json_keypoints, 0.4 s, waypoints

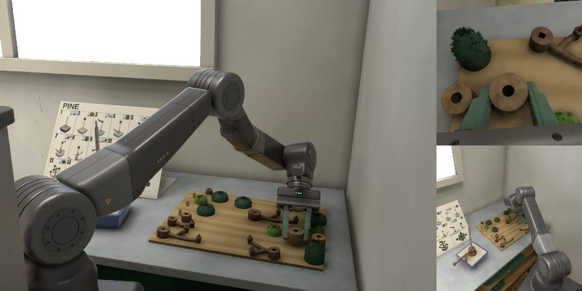R 431 -458 32, -67 9 -73, 14 99 0, 40. Base. Camera -518 -308 555, 95 5 -29, 6 -100 2
{"arm": {"points": [512.3, -469.5, 119.8, 427.3, -487.9, 31.8, 435.6, -428.5, 31.8]}, "base": [0.0, 0.0, 0.000]}

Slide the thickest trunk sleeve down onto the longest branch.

{"arm": {"points": [514.6, -453.0, 181.5, 429.7, -466.3, 93.4, 438.5, -412.9, 93.5]}, "base": [-0.1, 0.0, 0.000]}
